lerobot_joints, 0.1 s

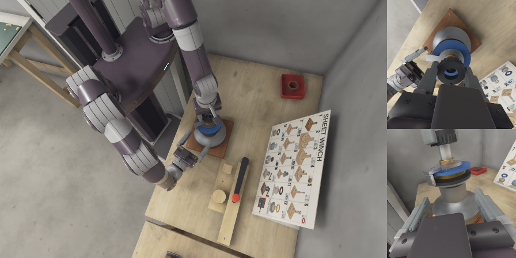R joints 20 77 35 67 -106 -89 1, 386 -78 124, 6 100 -2, 100 -6 0, 94. L joints -30 31 14 105 0 30 166, 392 -4 237, -1 1 -100, 70 71 0, 54. Torso joints 893. Base. Camera 619 -305 1033, -28 26 -92, 84 54 -11
{"right_j1.pos": 19.6, "right_j2.pos": 76.9, "right_j3.pos": 35.2, "right_j4.pos": 66.5, "right_j5.pos": -106.0, "right_j6.pos": -89.0, "right_j7.pos": 0.9, "right_grip.pos": 100, "left_j1.pos": -30.2, "left_j2.pos": 30.9, "left_j3.pos": 14.4, "left_j4.pos": 104.9, "left_j5.pos": -0.2, "left_j6.pos": 30.1, "left_j7.pos": 165.8, "left_grip.pos": 57, "t1.pos": 892.7, "forward.pos": 0.0, "left.pos": 0.0, "turn_left.pos": 0.0}

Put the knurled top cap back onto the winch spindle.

{"right_j1.pos": 19.6, "right_j2.pos": 76.9, "right_j3.pos": 35.2, "right_j4.pos": 66.6, "right_j5.pos": -106.0, "right_j6.pos": -89.0, "right_j7.pos": 0.9, "right_grip.pos": 100, "left_j1.pos": -30.3, "left_j2.pos": 31.5, "left_j3.pos": 14.8, "left_j4.pos": 104.7, "left_j5.pos": -0.1, "left_j6.pos": 29.2, "left_j7.pos": 165.9, "left_grip.pos": 47, "t1.pos": 892.8, "forward.pos": 0.1, "left.pos": 0.0, "turn_left.pos": 0.0}
